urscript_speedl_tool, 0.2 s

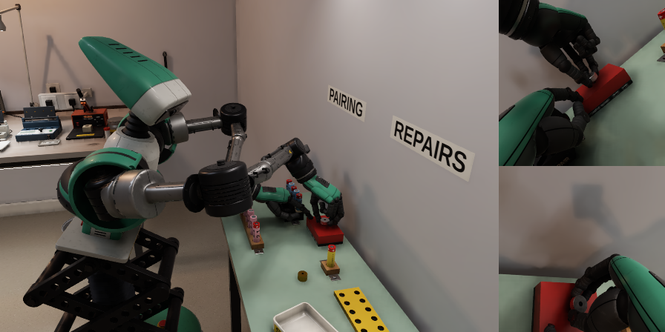R 208 549 916, 0 100 -2, 94 -1 -35, 16, tips 15 29 124, 24 59 125, 6 61 126, -10 40 62, -21 40 56. L 114 587 963, 41 91 -1, -91 41 -2, 0, tips 33 -78 95, 29 -110 121, 5 -40 64, -10 -38 59, -22 -38 54. Base. Camera 1402, 0 39 92, 100 1 0

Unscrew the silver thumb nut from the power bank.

speedl(in_tool([-0.001, -0.002, 0.005, 0.02, 0.01, -2.05]), a=5) # right
rq_move(252) # right
set_thumb([0.000, 0.012, -0.004]) # right
set_index([0.000, -0.005, -0.002]) # right
set_middle([0.000, 0.000, 0.000]) # right
set_ring([0.000, -0.001, -0.012]) # right
set_little([-0.002, 0.000, -0.008]) # right
speedl(in_tool([0.000, 0.000, 0.000, 0.00, 0.00, 0.00]), a=5) # left
rq_move(255) # left
set_thumb([0.000, 0.000, 0.000]) # left
set_index([0.000, 0.000, 0.000]) # left
set_middle([0.000, 0.000, 0.000]) # left
set_ring([0.000, 0.000, 0.000]) # left
set_little([0.000, 0.000, 0.000]) # left
set_base([0.000, 0.000, 0.00])
